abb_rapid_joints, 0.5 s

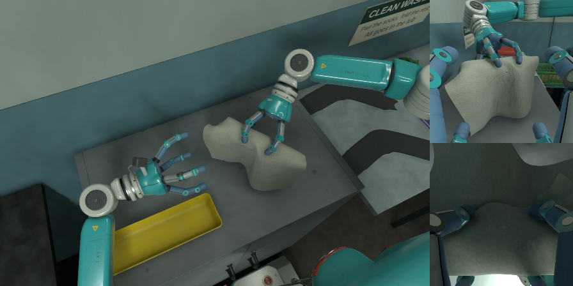R joints 82 36 -78 70 -34 73 42, 459 -19 152, -45 68 -58, -85 -12 52, 73, tips 0 -45 123, 45 0 123, 0 42 123, -43 0 123. L joints 28 38 -13 94 -53 68 -113, 461 154 190, 2 -100 1, -70 0 72, 115, tips 0 64 124, 64 0 123, 0 -64 123, -64 0 123. Torso joints 495. Camera 176 240 771, 46 -22 -86, -41 -91 2
T_ROB_R: MoveAbsJ [82.2,36.5,-78.2,69.6,-34.4,73.1,42.1], vmax, fine, tool0;
T_ROB_R: g_MoveTo 72.9;
T_ROB_R: Set_thumb [0.0,-44.6,123.0];
T_ROB_R: Set_index [45.2,0.0,122.9];
T_ROB_R: Set_middle [0.0,41.7,123.0];
T_ROB_R: Set_ring [-42.8,0.0,122.7];
T_ROB_L: MoveAbsJ [27.9,38.2,-13.3,94.4,-52.8,67.7,-112.8], vmax, fine, tool0;
T_ROB_L: g_MoveTo 114.6;
T_ROB_L: Set_thumb [0.0,64.1,123.6];
T_ROB_L: Set_index [63.8,0.0,123.4];
T_ROB_L: Set_middle [0.0,-64.0,123.3];
T_ROB_L: Set_ring [-63.5,0.0,123.4];
Set_torso [494.9];

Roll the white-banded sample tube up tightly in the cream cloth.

T_ROB_R: MoveAbsJ [61.0,42.5,-64.0,85.7,-20.1,51.9,37.3], vmax, fine, tool0;
T_ROB_R: g_MoveTo 57.9;
T_ROB_R: Set_thumb [0.0,-29.1,120.8];
T_ROB_R: Set_index [21.2,0.0,117.9];
T_ROB_R: Set_middle [0.0,19.8,118.3];
T_ROB_R: Set_ring [-20.7,0.0,117.9];
T_ROB_L: Set_thumb [0.0,64.0,123.6];
T_ROB_L: Set_index [64.1,0.0,123.3];
T_ROB_L: Set_middle [0.0,-64.3,123.2];
T_ROB_L: Set_ring [-63.9,0.0,123.3];
